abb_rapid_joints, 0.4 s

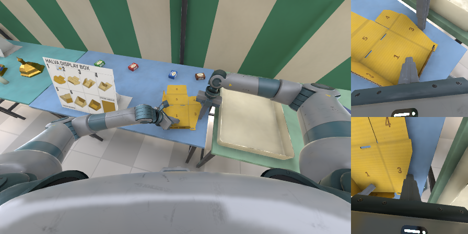R joints 66 41 -86 107 -95 80 80, 491 -160 16, -23 17 -96, -29 -95 -10, 0. L joints 43 36 -77 128 -144 63 35, 460 -14 19, 29 -56 -78, -80 -58 13, 0. Torso joints 737. Base. Head -1 59. Camera 120 -1 646, 51 0 -86, -1 -100 0
T_ROB_R: MoveAbsJ [65.7,41.2,-85.9,106.9,-94.8,80.3,80.2], vmax, fine, tool0;
T_ROB_R: g_MoveTo 0.0;
T_ROB_L: MoveAbsJ [43.0,35.5,-76.8,127.6,-144.5,62.9,35.2], vmax, fine, tool0;
T_ROB_L: g_MoveTo 0.0;
Set_torso [736.6];
Set_base [0.0,0.0,0.0];
Set_head [-0.5,59.4];

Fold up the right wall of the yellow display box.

T_ROB_R: MoveAbsJ [62.2,48.1,-81.5,114.3,-97.1,69.2,73.4], vmax, fine, tool0;
T_ROB_L: MoveAbsJ [42.8,35.2,-77.3,126.4,-144.3,62.6,34.8], vmax, fine, tool0;
T_ROB_L: g_MoveTo 0.3;
Set_base [0.0,0.1,0.0];
